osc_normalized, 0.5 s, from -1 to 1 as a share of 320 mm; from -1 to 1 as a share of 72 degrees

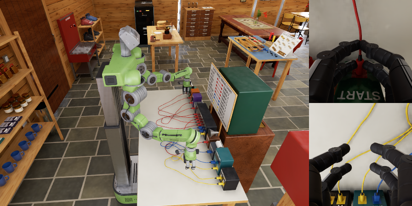R 400 -412 898, 0 0 -100, 0 100 0, 31, tips 18 -23 147, 18 23 146, -18 23 147, -18 -24 147. L 554 529 848, -3 0 -100, -2 100 0, 0, tips 19 4 147, 18 -5 148, -18 -12 145, -18 10 145. Base. Camera 171 -1158 1918, 2 82 -57, 100 -5 -3

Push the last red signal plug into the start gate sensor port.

[0.000, 0.000, 0.000, 0.000, 0.000, 0.000, 0.52, 0.000, 0.000, 0.000, 0.000, 0.000, 0.000, 0.000, 0.000, 0.000, 0.000, 0.000, 0.000, 0.006, 0.000, 0.000, 0.000, 0.000, 0.000, 0.24, 0.000, 0.208, 0.082, 0.000, -0.253, 0.133, 0.000, -0.221, 0.108, 0.000, 0.224, 0.111, -0.001, 0.000, 0.001]
